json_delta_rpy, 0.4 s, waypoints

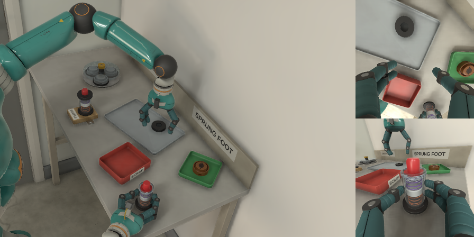R 516 -18 36, 54 83 -14, 84 -54 0, 39, tips 0 -29 145, 12 27 146, -12 27 146. L 583 232 99, 0 0 -100, 83 -55 0, 73, tips 0 46 146, 12 -44 147, -12 -45 147. Base. Camera 380 -722 942, 21 74 -63, 98 -17 13

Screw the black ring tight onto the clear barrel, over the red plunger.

{"right": {"position": {"x": 0.0, "y": 0.0, "z": 0.1}, "grip": 0.19, "thumb": {"thumb_x": 0.0, "thumb_y": 9.1, "thumb_z": -2.2}, "index": {"index_x": 0.0, "index_y": -6.6, "index_z": -1.5}, "middle": {"middle_x": 0.0, "middle_y": -6.6, "middle_z": -1.3}}, "left": {"position": {"x": 23.2, "y": 94.3, "z": -33.0}, "rotation": {"roll": 0.1, "pitch": 0.2, "yaw": -0.5}, "grip": 0.59, "thumb": {"thumb_x": 0.0, "thumb_y": -0.2, "thumb_z": 0.0}, "index": {"index_x": 0.0, "index_y": -0.4, "index_z": 0.0}, "middle": {"middle_x": 0.0, "middle_y": -0.4, "middle_z": 0.0}}, "base": {"forward": -0.1, "left": 0.1, "turn_left": 0.0}}
